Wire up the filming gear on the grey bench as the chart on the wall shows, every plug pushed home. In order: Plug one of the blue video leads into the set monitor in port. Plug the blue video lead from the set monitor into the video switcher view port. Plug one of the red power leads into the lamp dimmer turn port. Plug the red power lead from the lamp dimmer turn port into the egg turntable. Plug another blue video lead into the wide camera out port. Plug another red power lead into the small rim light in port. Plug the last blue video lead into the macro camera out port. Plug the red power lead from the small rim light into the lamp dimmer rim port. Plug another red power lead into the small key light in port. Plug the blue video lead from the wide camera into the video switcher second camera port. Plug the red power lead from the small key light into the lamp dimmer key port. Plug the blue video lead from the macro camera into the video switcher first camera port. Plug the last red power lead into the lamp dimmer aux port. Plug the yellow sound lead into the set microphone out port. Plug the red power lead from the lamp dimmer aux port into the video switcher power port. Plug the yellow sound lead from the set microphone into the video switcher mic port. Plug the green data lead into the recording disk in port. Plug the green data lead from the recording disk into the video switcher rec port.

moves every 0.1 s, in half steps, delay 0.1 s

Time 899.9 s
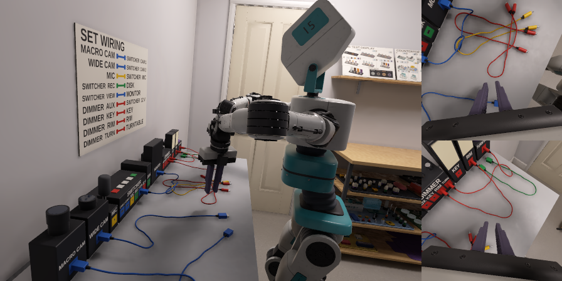C513 R513590554488594532594500535021e559522597 L511598466493598516592499540021e535516384

R479526431499528501500 L512498484510568502500e528510478
R481530445499516501500 L512498484508568501500
R487528464 L515500481510568499500
R493516480 L515498481509566498500
R496508493 L515498481507566496500
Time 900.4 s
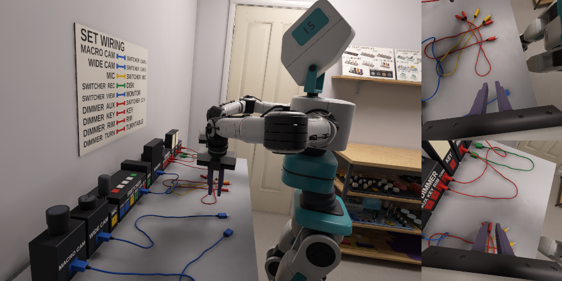C513 R508596537496594534599500512021e550526578 L514598461506596526597500477021e543520377

R497502500 L515496481507568496500
R499500501500500500500 L517498480509568495500
L516498478507568493500e482492513
L514498477506568492500e475488520
L513498478505564493500
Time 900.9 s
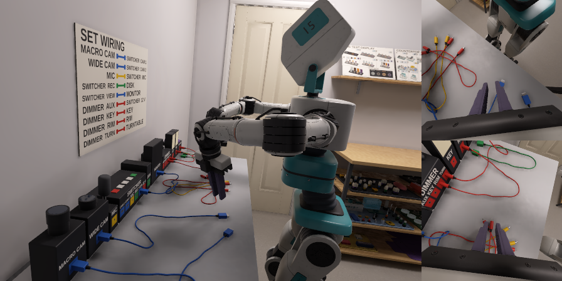C513 R507597536496594534599500512021e550526577 L518597456525594524569500428021e542521378

L514500477502558493500
L510498481503546495500
L505498488502532496500
L505500493500518497500
hold
